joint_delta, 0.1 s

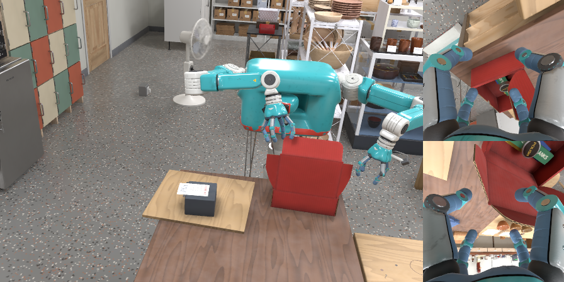R joints 93 47 -63 110 82 -82 16, 474 -67 283, 38 23 -90, 31 88 35, 77, tips 0 -45 123, 45 0 123, 0 45 123, -45 0 123. L joints 67 67 -55 98 -84 83 60, 491 280 164, 5 -24 -97, 96 26 -2, 76, tips 0 45 123, 44 0 123, 0 -44 123, -45 0 123. Torso joints 412. Base. Camera 1861 -228 940, -89 -6 -45, -8 100 4

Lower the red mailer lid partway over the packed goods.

R471501500387570501270501t500500500i500500500m500500500r499500500 L546426500362509532311501t500500500i500500500m500500500r500500500 B500500500
